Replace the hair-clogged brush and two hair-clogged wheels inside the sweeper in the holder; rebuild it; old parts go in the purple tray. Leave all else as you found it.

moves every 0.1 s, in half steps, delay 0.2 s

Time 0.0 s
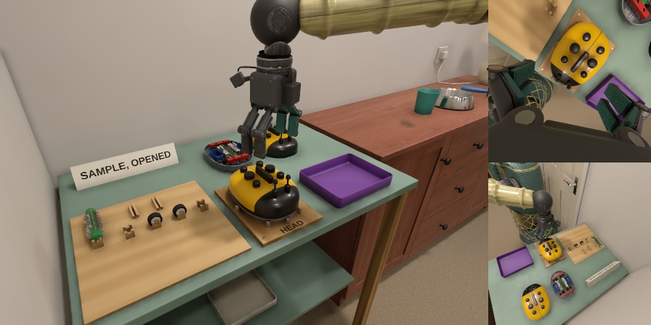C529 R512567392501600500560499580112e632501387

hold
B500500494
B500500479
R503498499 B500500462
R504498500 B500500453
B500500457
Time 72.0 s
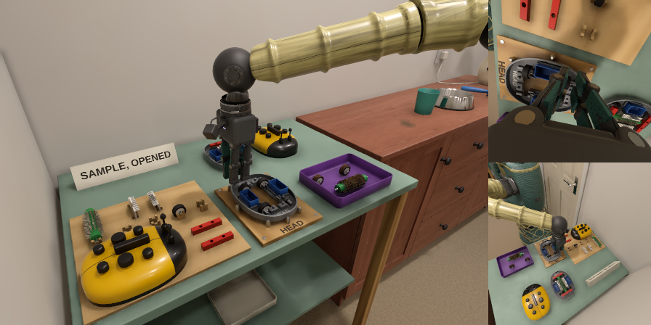C529 R491588402500600500447500585016e607506389

R420498459
R424500459500500500512
R432508461
R454514476501500503507e458508494
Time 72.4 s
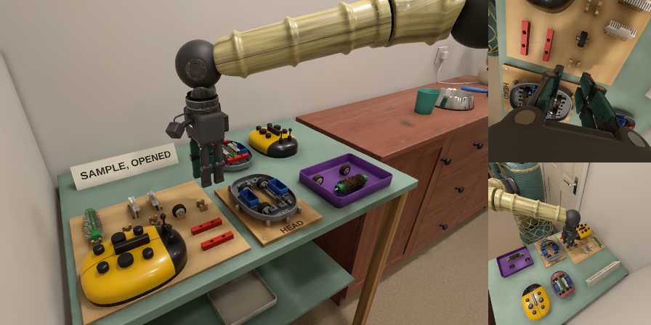C529 R474586393501600500447500585035e589504385

R480518490
R498516499
hold
hold
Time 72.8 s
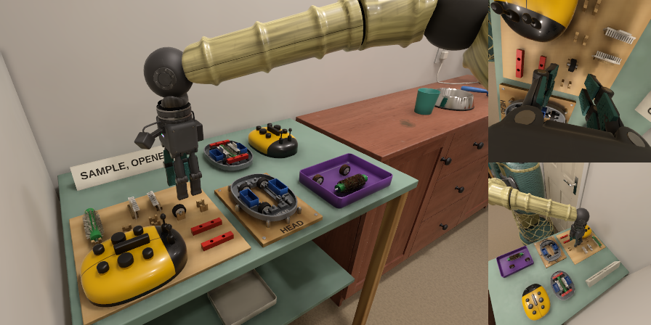C529 R466590388500600500447500585050e583506384

hold
hold
hold
hold
hold
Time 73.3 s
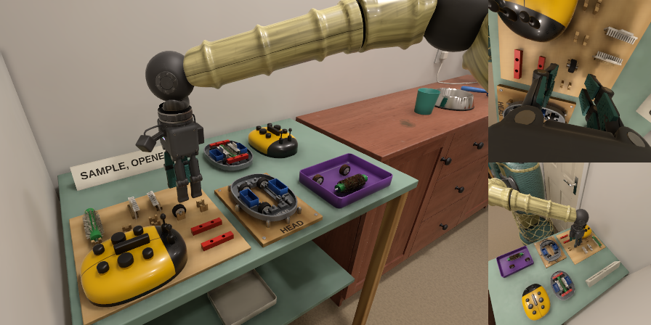C529 R465590388500600500447500585050e583506384

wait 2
R498510499500500500487
R498520499500500500470
R498526499
R499526502
R499530502
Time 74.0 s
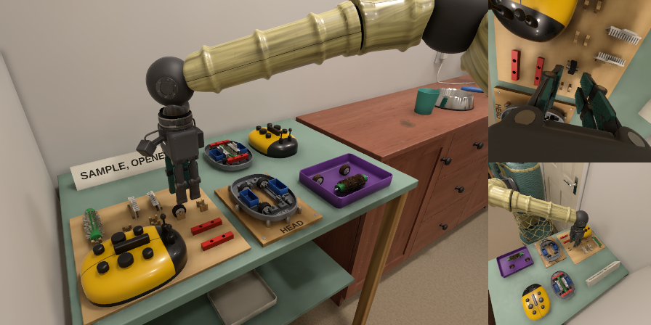C529 R465594388500600500447500585019e583507385

R500532500
R500520500
hold
hold
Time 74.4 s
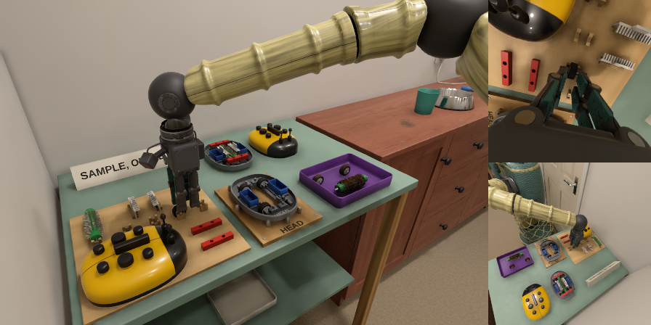C529 R465600389500600500447500585020e582509386

R498498499500500500480
R498500499e501508503
R501500498
hold
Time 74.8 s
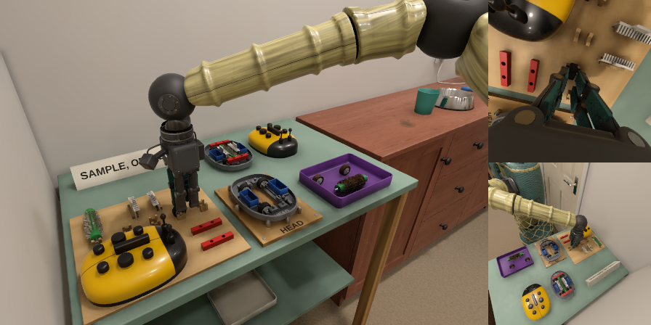C529 R465600389500600500447500585011e582510386

hold
hold
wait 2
R500478500
R504456500
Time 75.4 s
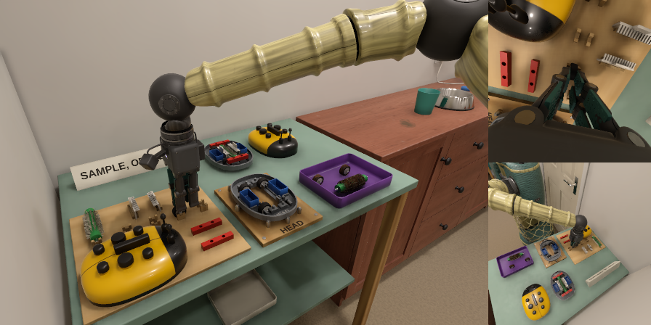C529 R465600389500600500447500585011e582510386

R524442501
R549444505e553478502
R576460510e578484511
R593482512e591492515
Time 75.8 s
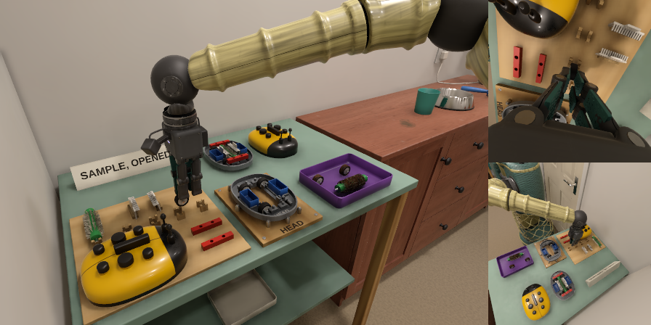C529 R471589389500600501447499585011e589505385

R601496514e598498514
R601500514e597502512
R602500512499500497500e597508509
R604500513e600512506
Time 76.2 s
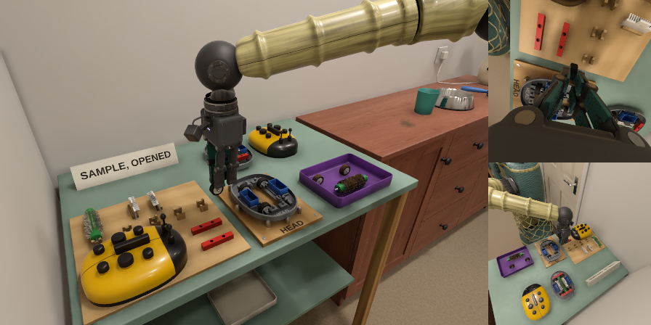C529 R492587392499600500447499585011e611504388

R601500514e602516503
R599502513e600520502
R588510512
R571520510
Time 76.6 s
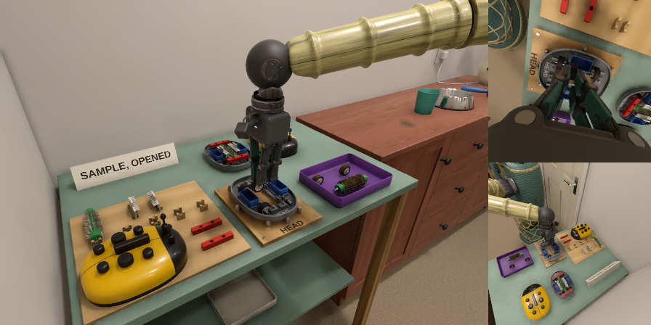C529 R515587395499600500447500585011e634508389

R540526505
R511524501
R499516497
hold
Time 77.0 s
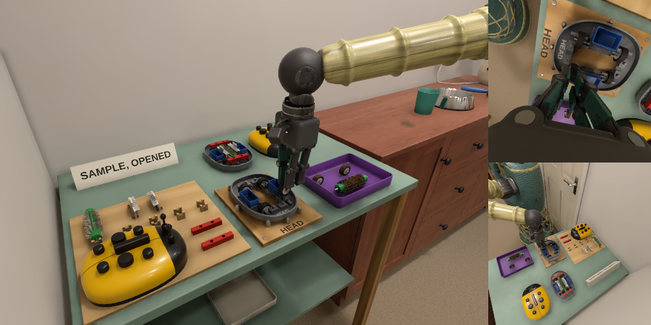C529 R525592396500600500447500585011e643511389

hold
hold
hold
hold
hold
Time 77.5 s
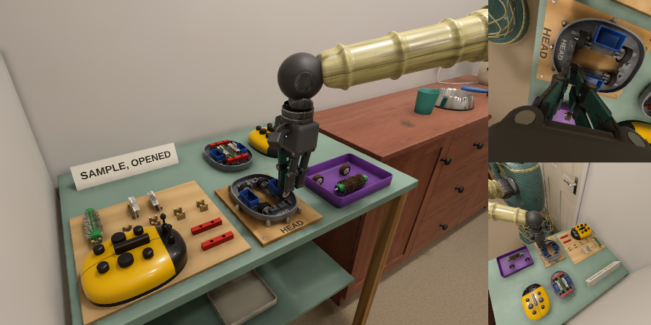C529 R525592396500600500447500585011e643511389

hold
R500500500
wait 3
R498502499500502500500
R498506499
R498508499
R499508497
R501508498
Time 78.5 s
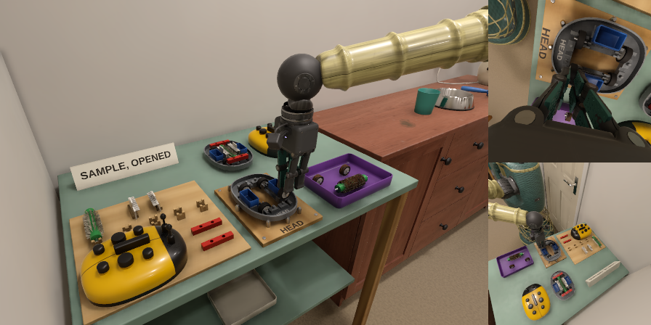C529 R524593396500600500448500585011e642512389

R500508500
R500508500
R498510499e500510504
R498510499
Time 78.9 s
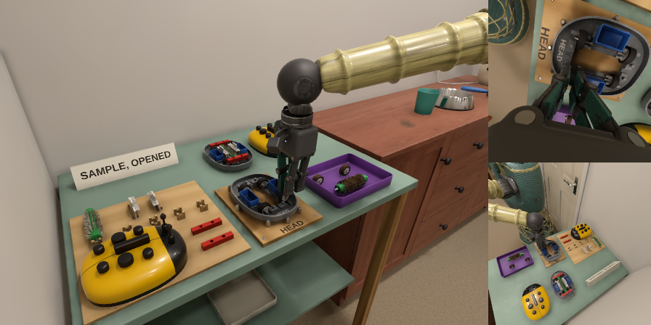C529 R525595396500600500448500585011e642512390

R500510500
R500508500
R499508497
R499506497
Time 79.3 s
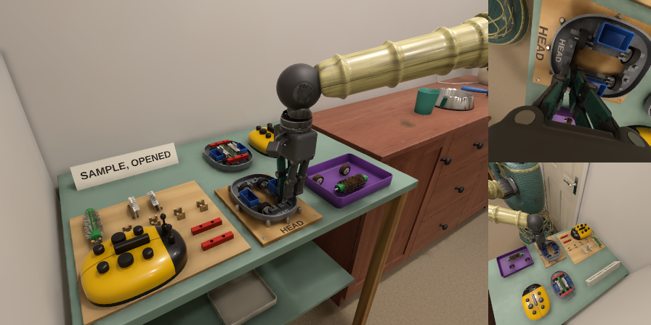C529 R525598396500600500448500585011e642514390

hold
hold
R500502500
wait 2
R500502500500500500510
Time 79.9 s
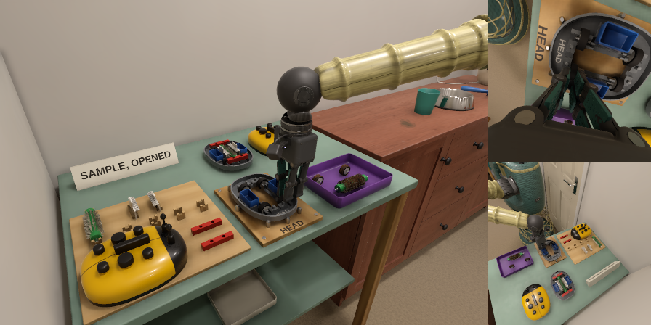C529 R525599396500600500448500585011e642514390

R500502500500500500505
hold
hold
hold
hold
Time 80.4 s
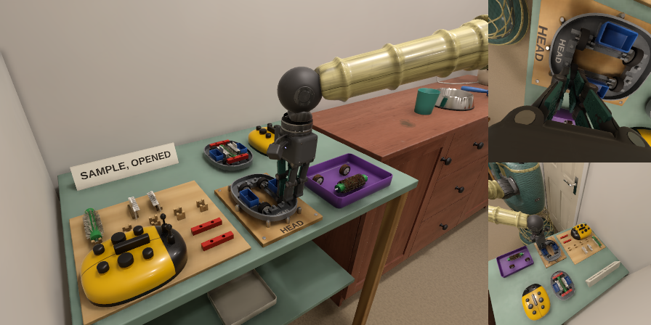C529 R525599396500600500448500585011e642514390

hold
hold
R499488497
R499468497
R488446496
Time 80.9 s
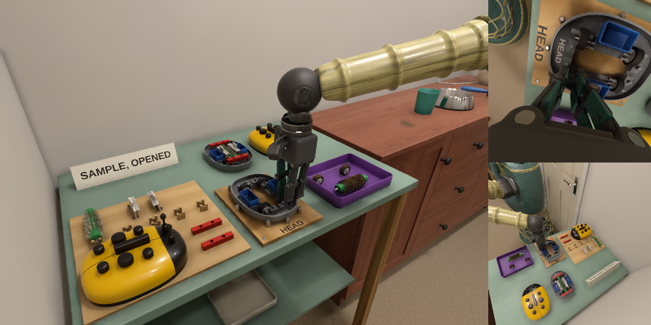C529 R525599396500600500448500585016e642514390

R471430494500504500500e479470489
R446438488501516498500e449462490
R419462483501538498500e416456488
R398480479500550500505
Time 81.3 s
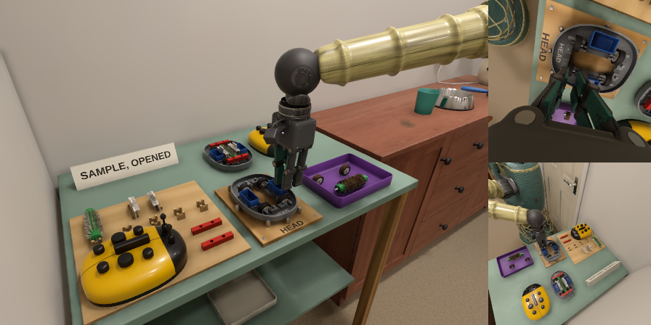C529 R520586395500600500450500587016e637507388

R392492478500548500500
R392498478500546500506e387470483
R392502478499546502500e390480482
R393502481499546502503e394482475
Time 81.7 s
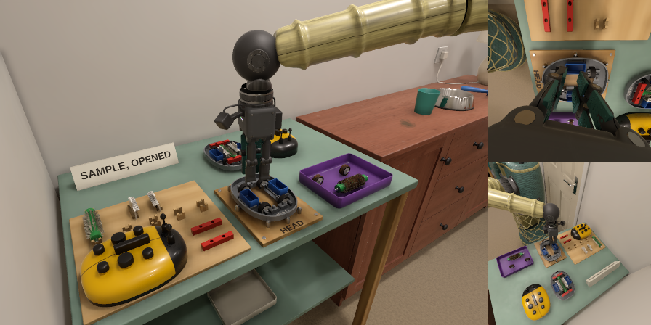C529 R498582391501600500483500599024e612498384

R394500479499546502500e391486471
R392500478501544503504e393490468
R391500480502544501500e392496465
R393500481500546500504e394502461
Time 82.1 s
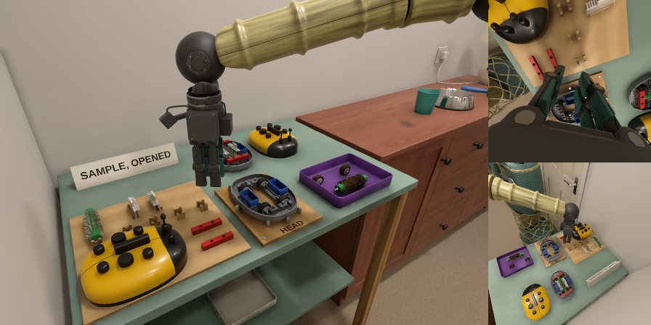C529 R474582386501600499518501598031e588495378

R391500480499546502500e395506460
R391502480501546503503e397510456
R393502481502546501500e396516453
R392502478502546501504e397524451
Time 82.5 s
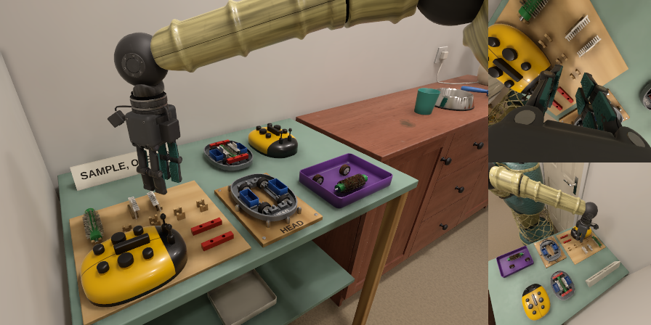C529 R450582382501600499551500586039e564496369

R391500480501546503500
R403510484501540503504
R420530486502532501500
R448540491500522500500
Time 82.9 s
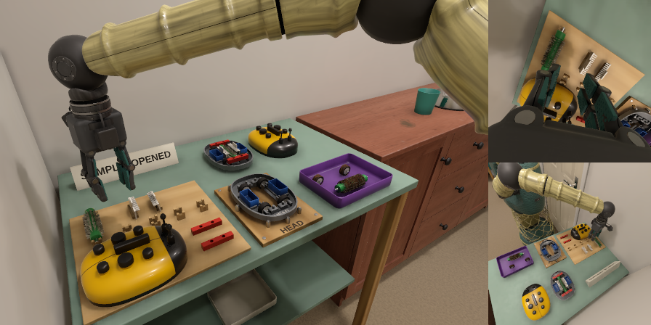C529 R426583378501600499577500564047e541503358

R479532498
R499518502501502503500
hold
R502500501502500501503
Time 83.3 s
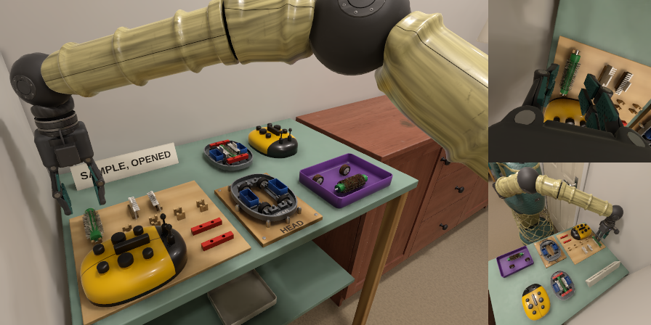C529 R417590376501600499585500553048e533508355

R500500500500500500503
R500500500
hold
hold
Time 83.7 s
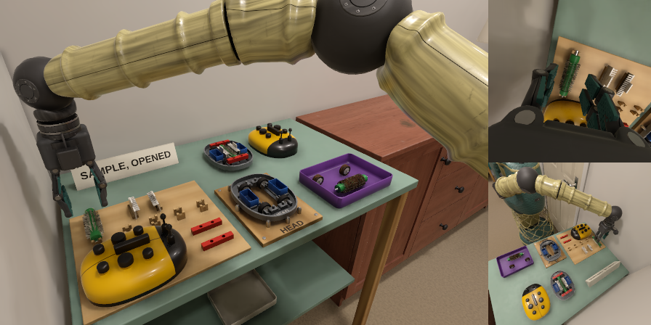C529 R417590376500600500585500553051e534508355

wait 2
R505524496500500500491
R508546488e503510511
R505548491500502500500e501514512
R501536498
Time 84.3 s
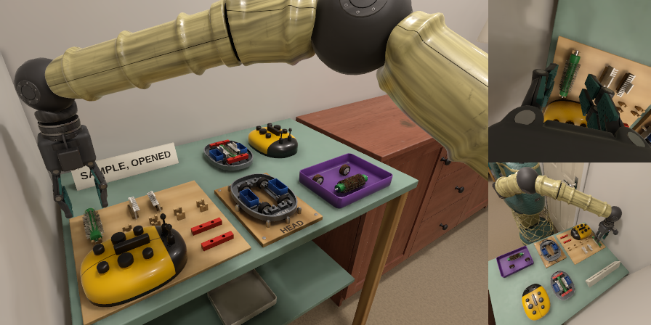C529 R418594375500600500585500553042e534509356

R500520500
hold
hold
R501498498500500500476
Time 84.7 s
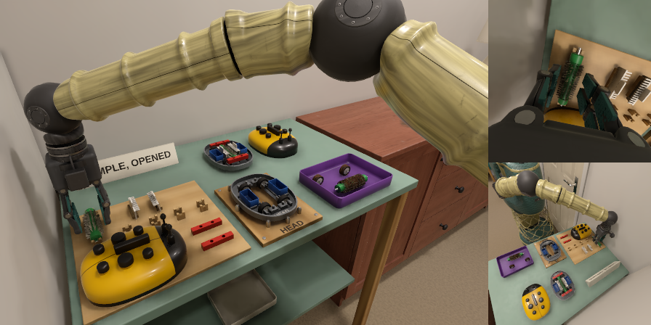C529 R418601375500600500585500552042e533511357

hold
hold
hold
hold
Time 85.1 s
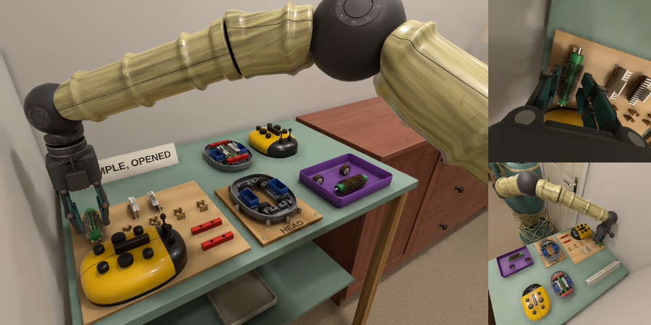C529 R418600375500600500585500552030e534511357

hold
R500482500
R504462500
R519442503
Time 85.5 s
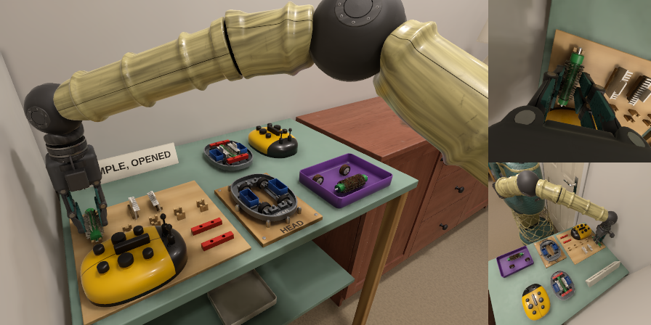C529 R418599375500600500585500552029e534510357

R539432511e545458509
R567446519e569452524
R590470526e585452532
R600486529e591456533
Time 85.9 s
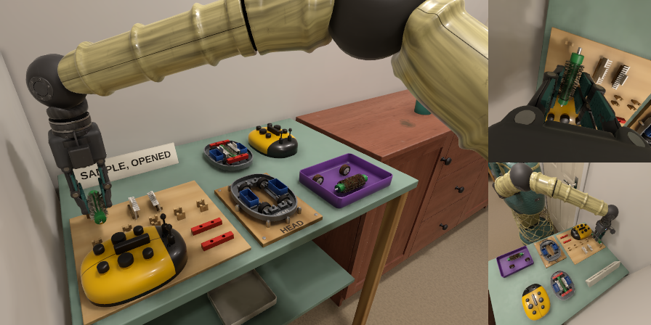C529 R427587377500600500585500552029e544501359

R603496528e591462533
R603500528e592466531
R603500528e591472529
R604500529e593476525
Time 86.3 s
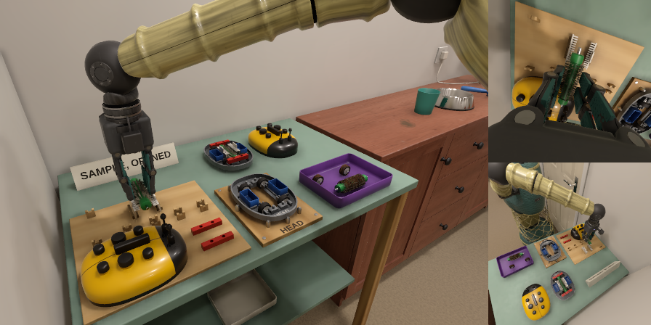C529 R449585383499600500585501552029e564492366

R604500529e594480523
R603498528501500498500e593484521
R601498527e592486518
R602500530e595490517
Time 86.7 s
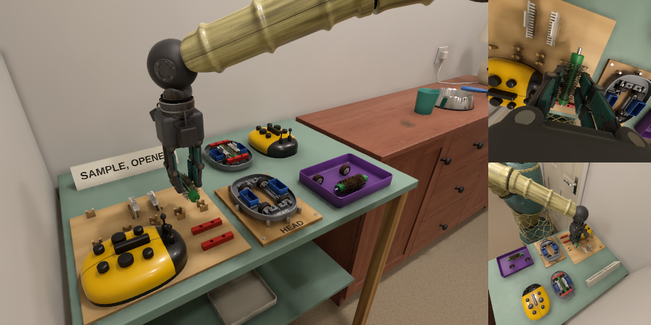C529 R472585389499600500585500552029e585487371

R602500530e594494514
R603502531e596496511
R599502526e592500509
R585520523e575508512
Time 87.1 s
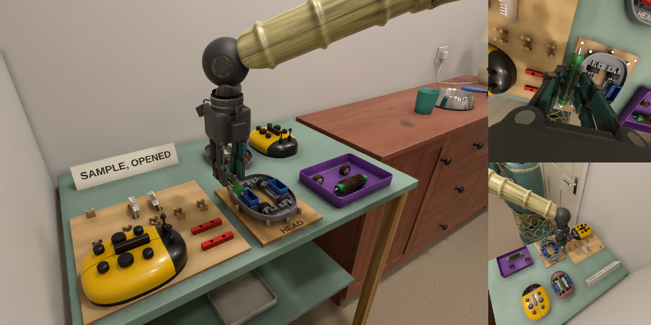C529 R495585396499600500585500552029e607486374

R562538519
R533542510
R510530503
R500516500
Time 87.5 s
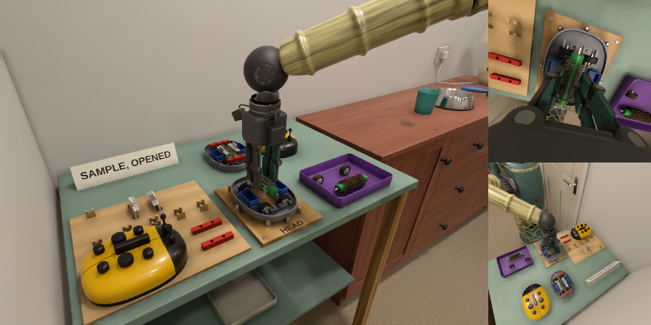C529 R510592400500600500585500552029e619488376

R498504499
hold
hold
hold
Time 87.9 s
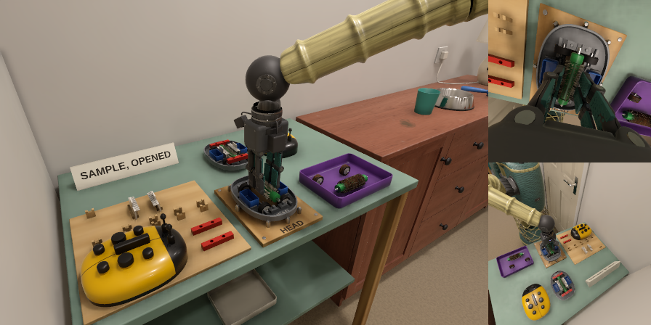C529 R510594400500600500585500552029e618488377

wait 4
R500502500
R500506500
R500508500
R500508500
R500508500
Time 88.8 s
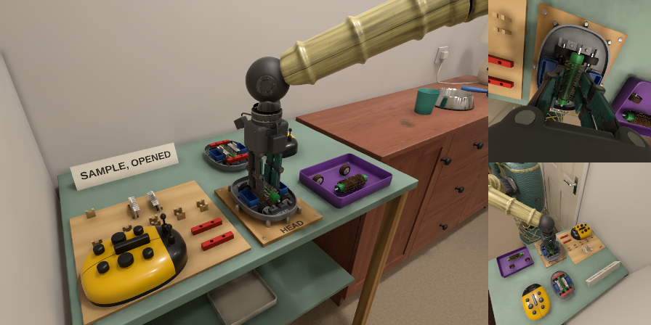C529 R510595400500600500585500552029e618488377

R498508499
R498508499
R500508500e504508506
R500508500
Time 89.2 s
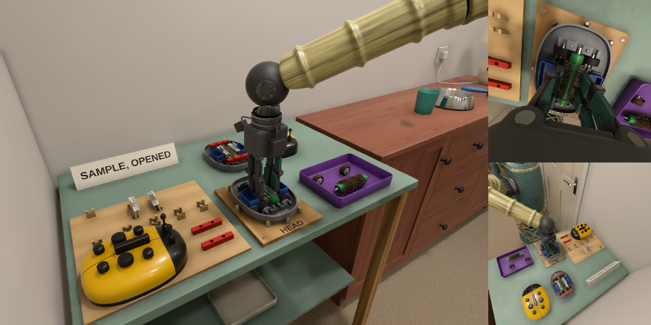C529 R510597400500600500585500552029e617489377

R500510500
R498508499
hold
hold
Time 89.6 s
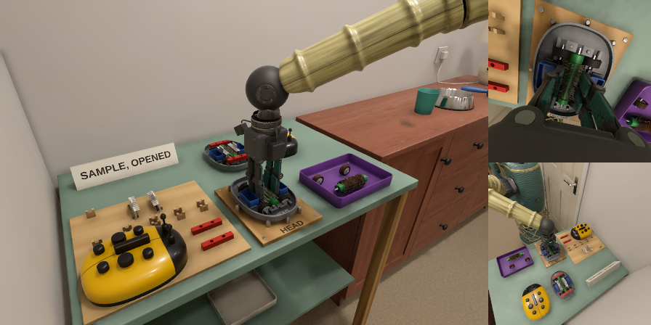C529 R510599400500600500585500552029e617490378

hold
R501500498502500501510
R501500498502500501503
R500490500
R500474500
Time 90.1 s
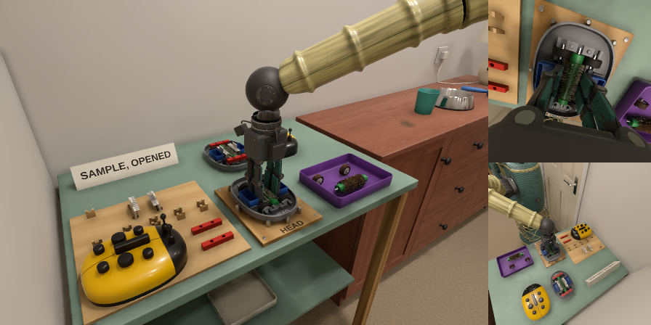C529 R510599400500600500585500552038e617490378

R486452497
R462440496e479486489
R433448495e450492492
R408470495
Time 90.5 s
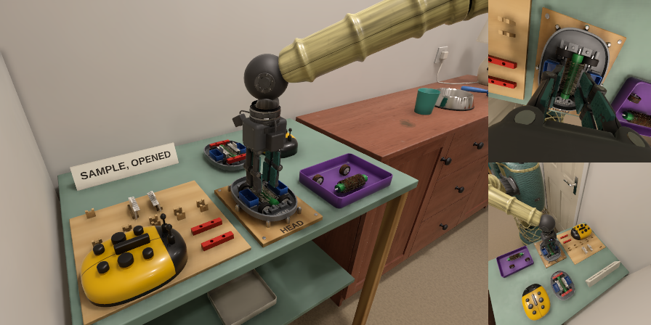C529 R506590400500600500585500552032e616487376

R395488494500498500505
R390498491
R389500493499500502505e400520494
R393500494e404526494
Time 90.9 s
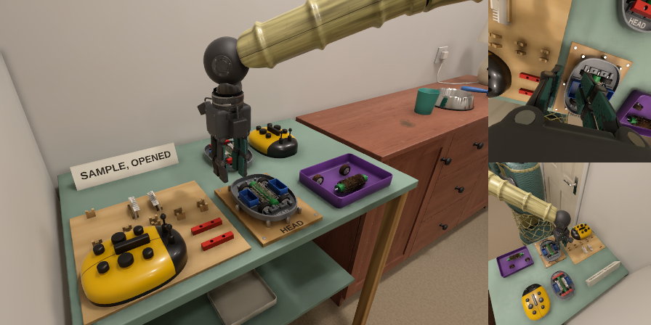C529 R484586398500600500585500553037e595487374

R393500494502500501504e403526488
R390500491e400530485
R396506492501500503503
R411514495
